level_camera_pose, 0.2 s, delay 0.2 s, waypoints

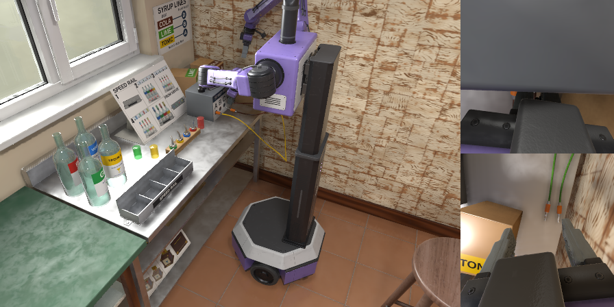R 82 723 2013, -17 98 3, 15 0 99, 70. L -2 903 1751, -20 88 43, 45 -31 84, 14. Base. Camera 1737, 0 59 81, 100 1 0
R520681753483598503515500599070 L500726688480588543545469584014 B500500500

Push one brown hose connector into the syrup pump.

R517682748488599498484500599070 L500725688479588544545469584024
